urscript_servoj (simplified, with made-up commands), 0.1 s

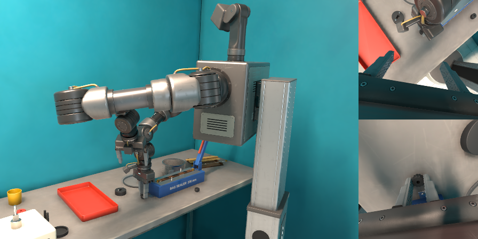R joints 70 -3 -115 76 -62 -14 -77, 444 -6 26, 0 0 -100, 92 -38 0, 23. L joints 80 39 -94 131 -62 -21 -77, 412 122 230, 14 -41 -90, -95 -32 0, 97. Torso joints 834. Base. Camera -288 1141 656, 43 -88 -20, -89 -45 4
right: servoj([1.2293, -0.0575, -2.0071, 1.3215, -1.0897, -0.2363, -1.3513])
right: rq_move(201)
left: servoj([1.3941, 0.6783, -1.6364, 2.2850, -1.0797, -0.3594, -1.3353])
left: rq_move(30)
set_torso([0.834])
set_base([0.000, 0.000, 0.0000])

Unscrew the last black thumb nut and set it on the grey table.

right: servoj([1.2223, -0.0608, -2.0109, 1.3093, -1.0846, -0.2359, -1.3583])
right: rq_move(171)
set_base([0.000, 0.000, -0.0003])
